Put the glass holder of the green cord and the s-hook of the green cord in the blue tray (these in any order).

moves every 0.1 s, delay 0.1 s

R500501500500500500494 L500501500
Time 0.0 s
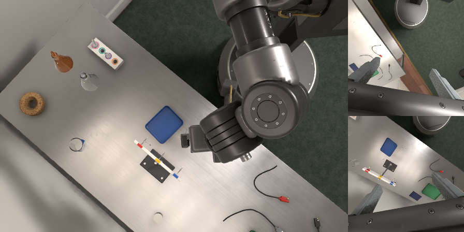C582 R524681262500600500600500509110e521615326 L641656280500600500600500509110e684602340

R498504502500495500500
R495508506499488500483
R491514511498479501500
R486520515497470502486 L500501501
R483524517496463504500
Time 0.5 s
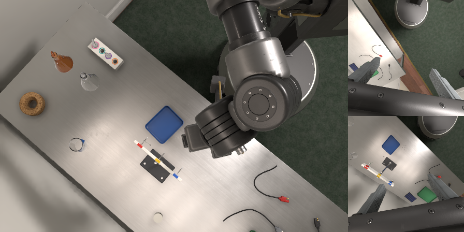C582 R521684264500600498596501528086e518616329 L641656280500600500600500509110e684602340

R481525517496461505488
R481525516495460506500
R481525515495460508488
R482526514495461509500
R481526514494461511488
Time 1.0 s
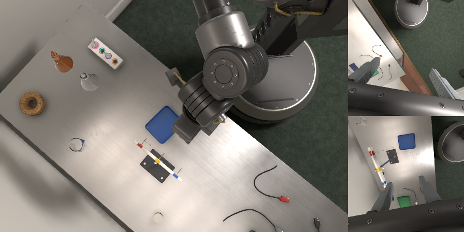C582 R512696272494599488558513581056e506622341 L641656280500600500600500509110e684602340

R480526512494461512500
R480526511495461513488
R479527510495462515500
R479527508495462517496
R479528506495462519500
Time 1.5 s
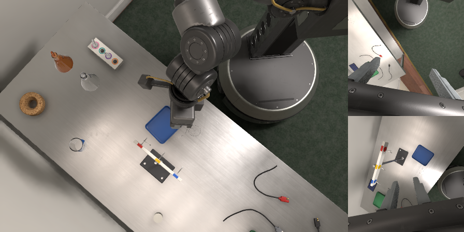C582 R502708277486595472494527596028e495634354 L641655280500600500600500509110e684602340

R479528503496463521500
R478528500496464522500
R478527496496466524500
R480525491497468524500
R483522487498471524500
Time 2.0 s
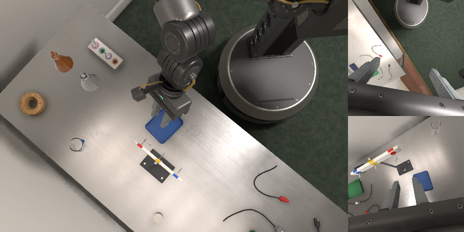C582 R492721277476585453432519571028e485651363 L641655280500600500600500509110e684602340

R487516486498477520500
R491511489498484515500
R495506493499491509500
hold
hold
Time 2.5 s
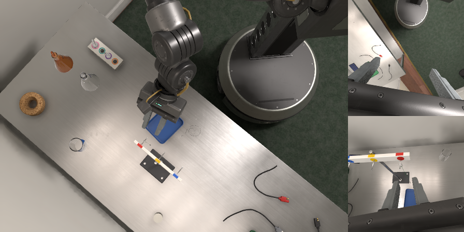C582 R487727272470577443411500546028e481661365 L641656280500600500600500509110e684602340

hold
hold
hold
R500502501
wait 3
R497508494
R494515487500500500494
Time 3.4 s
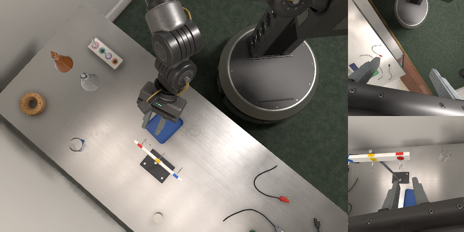C582 R487727272470577443411500546028e481661365 L641656280500600500600500509110e684602340

R492520483
R491519483
R493514487
R496507492499500500478
R499502497
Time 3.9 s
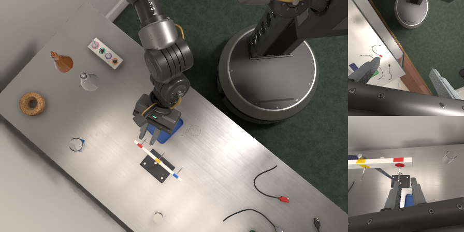C582 R483735265471577443411500546022e479667358 L641656280500600500600500509110e684602340

R500500499
hold
hold
hold
hold
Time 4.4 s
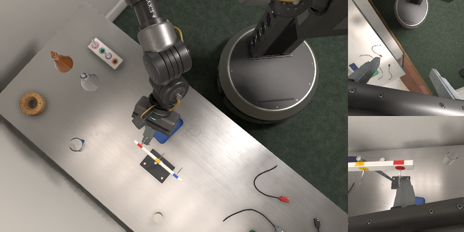C582 R483735264470576443411500546000e478668358 L641656280500600500600500509110e684602340

R503496504
R507492508
R511490513
R514490516
R515492518
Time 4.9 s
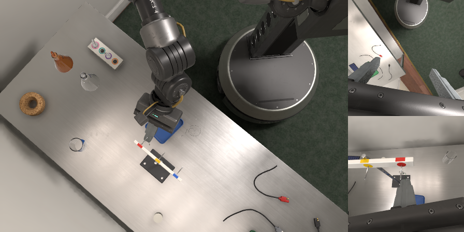C582 R485732267470576443411500546000e479665360 L641656280500600500600500509110e684602340

R514495519
R511499516
R508502513
R506507510
R504510509501500500500
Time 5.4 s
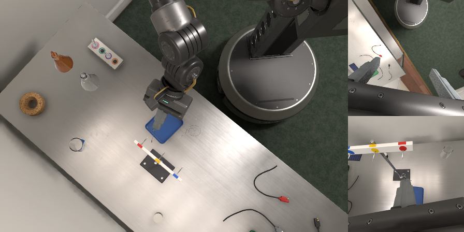C582 R491730275470576443411500546000e481661365 L641655280500600500600500509110e684602340

R503513508
R502514507501499500500
R502514505501499499500
R501512504
R501508502
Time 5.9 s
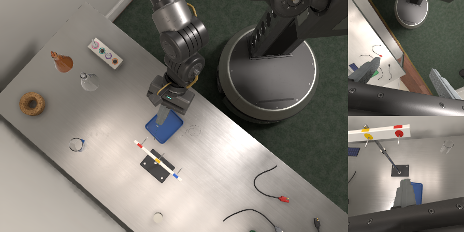C582 R492735278471577443411500546000e481662366 L641656280500600500600500509110e684602340

hold
hold
R500501500
hold
hold
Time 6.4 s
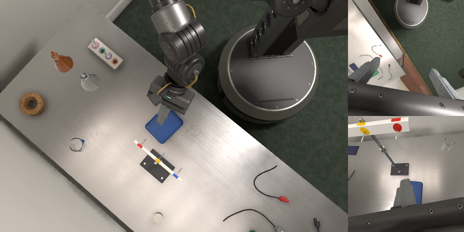C582 R493737279471577444411500546000e481663366 L641656280500600500600500509110e684602340

hold
hold
hold
hold
hold
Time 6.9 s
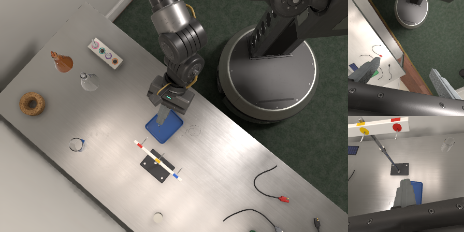C582 R493737279471577444411500546000e481663366 L641656280500600500600500509110e684602340

hold
hold
hold
hold
hold
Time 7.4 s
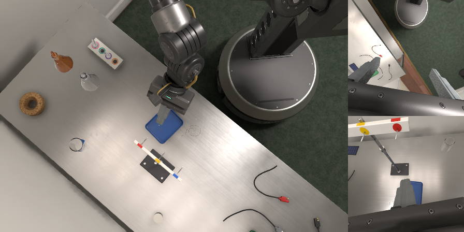C582 R493737279471577444411500546000e481663366 L641656280500600500600500509110e684602340

hold
hold
hold
hold
hold
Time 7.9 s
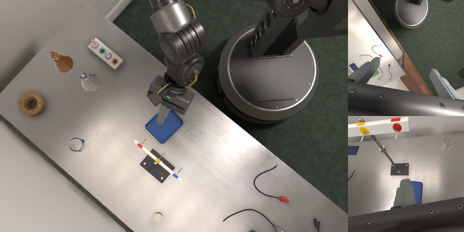C582 R493737279471577444411500546000e481663366 L641656280500600500600500509110e684602340

hold
hold
R501507503501500500500
R502514506502499499500
R503519508503499499500
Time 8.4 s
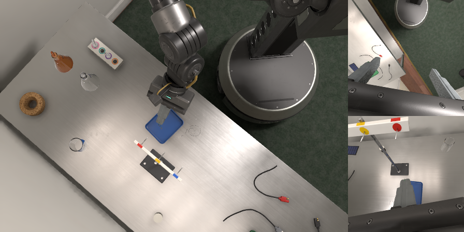C582 R493738279471578444411500546000e481663366 L641656280500600500600500509110e684602340

R503521508503499498500
R504524508503499498500
R503526507504499498500
R503528507505498498500
R503529506505498498500
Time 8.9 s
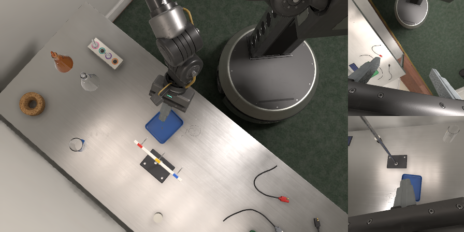C582 R494748282474581448410500544000e479666365 L641655280500600500600500509110e684602340

R503530506505498497500
R503530505505499497500
R503530505506499497500
R502531505506498498500
R502530504505498498500
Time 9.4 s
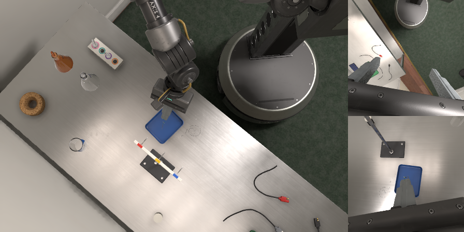C582 R495762285479587455409500542000e478671361 L641655280500600500600500509110e684602340

R502530503505499498500
R502528503505499498500
R502528503505499498500
R501525502503499498500
R501523501503499498500
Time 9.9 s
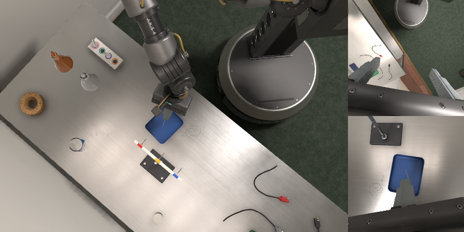C582 R496775287483591462408500539000e476677355 L641655280500600500600500509110e684602340

R501520501
R501518501502499499500
R500512501
hold
hold
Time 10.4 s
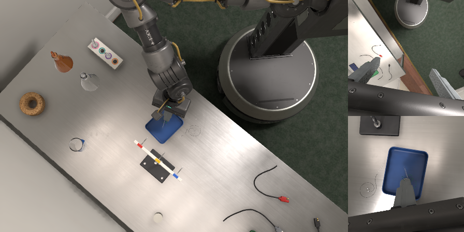C582 R497784287486593465408500538000e476682351 L641656280500600500600500509110e684602340

hold
hold
hold
R500501500500500500516
hold
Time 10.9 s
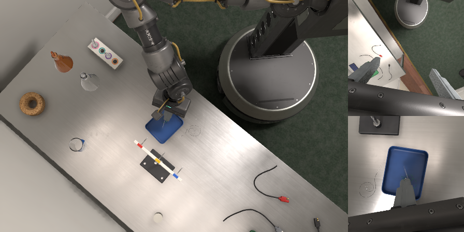C582 R497785287486593465408500538000e476682351 L641656280500600500600500509110e684602340

hold
hold
hold
hold
R501498501
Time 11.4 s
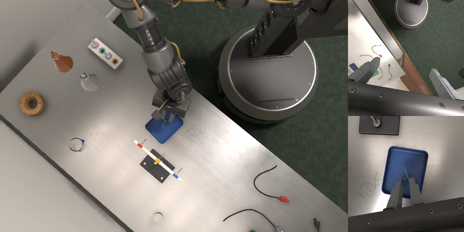C582 R497785287486593465408500538016e476682351 L641656280500600500600500509110e684602340

R501492502
R502482503500500500508
R503471505
R503464507500500500524e503484520
R503461507e504483521
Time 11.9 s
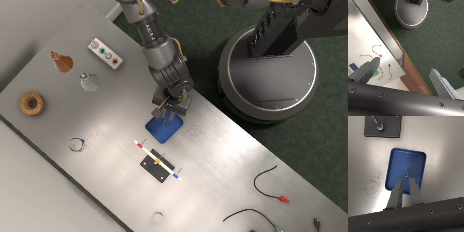C582 R497778288486593465408500538019e476678354 L641656280500600500600500509110e684602340

R503465506e505483516
R502473505
R501482504
hold
R500498500
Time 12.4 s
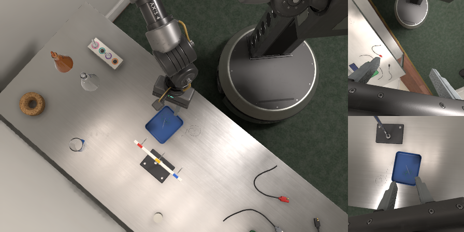C582 R498762291486593465408500538040e478670361 L641656280500600500600500509110e684602340

hold
R500501500
hold
hold
hold
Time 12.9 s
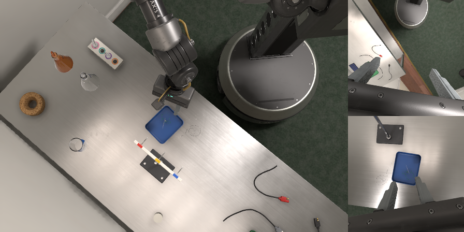C582 R498762291486593465408500538040e478670361 L641656280500600500600500509110e684602340

hold
hold
hold
hold
hold
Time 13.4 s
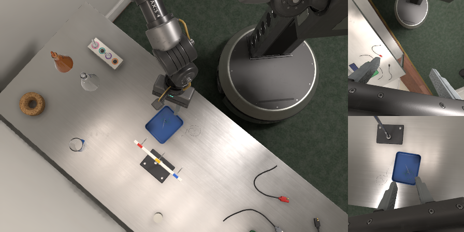C582 R498762291486593465408500538040e478670361 L641656280500600500600500509110e684602340

hold
hold
hold
hold
hold
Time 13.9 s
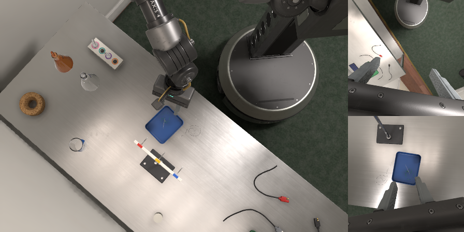C582 R498762291486593465408500538040e478670361 L641656280500600500600500509110e684602340

hold
hold
hold
hold
hold
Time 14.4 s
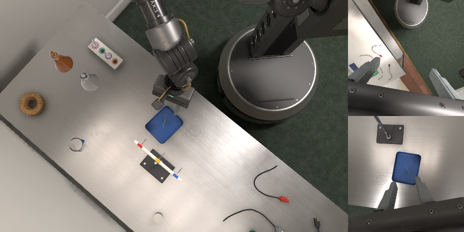C582 R498762291486593465408500538040e478670361 L641656280500600500600500509110e684602340

hold
hold
hold
hold
hold
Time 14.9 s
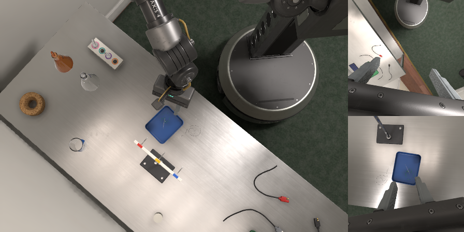C582 R498762291486593465408500538040e478670361 L641656280500600500600500509110e684602340

done
